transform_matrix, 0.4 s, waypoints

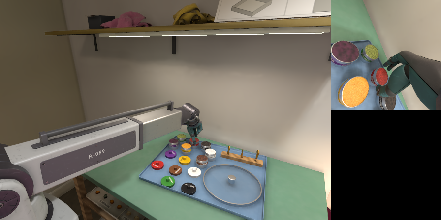R 758 -300 55, 5 -22 -97, 98 21 0, 56, tips 15 12 122, 24 85 123, 6 82 123, -9 32 78, -18 32 70. Base. Camera -137 -440 586, 88 29 -38, 31 -95 -3
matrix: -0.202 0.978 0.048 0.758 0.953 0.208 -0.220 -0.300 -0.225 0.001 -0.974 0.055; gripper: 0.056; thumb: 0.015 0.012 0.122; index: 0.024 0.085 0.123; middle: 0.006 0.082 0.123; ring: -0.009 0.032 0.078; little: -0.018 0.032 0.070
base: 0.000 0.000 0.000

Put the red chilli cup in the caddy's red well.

matrix: -0.202 0.978 0.048 0.758 0.953 0.208 -0.220 -0.300 -0.225 0.002 -0.974 0.041; gripper: 0.050; thumb: 0.015 0.011 0.122; index: 0.024 0.078 0.123; middle: 0.006 0.075 0.122; ring: -0.009 0.031 0.078; little: -0.018 0.033 0.070
